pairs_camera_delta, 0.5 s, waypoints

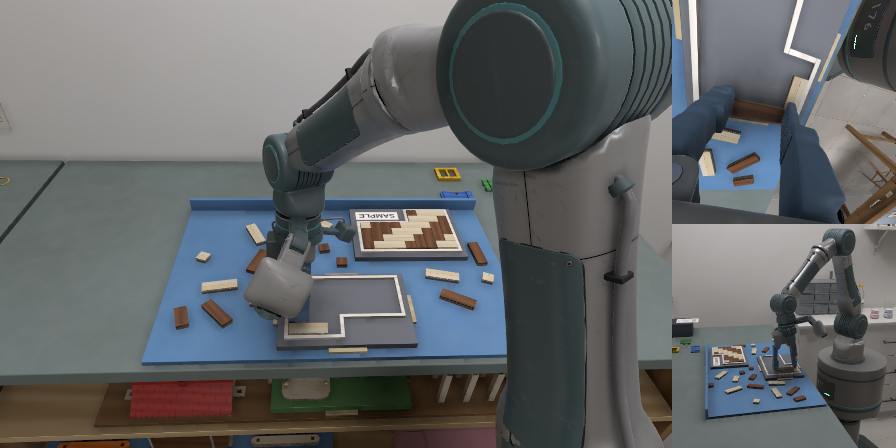R -58 136 708, -3 89 46, 6 46 -88, 59. Base. Camera 597, 4 -79 -61

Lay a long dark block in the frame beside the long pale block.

position x=+0 y=+7 z=+5 rotation rx=+0.4 ry=+0.4 rz=-0.5 grip=-2 | base forward=+0 left=+0 turn_left=+0.0
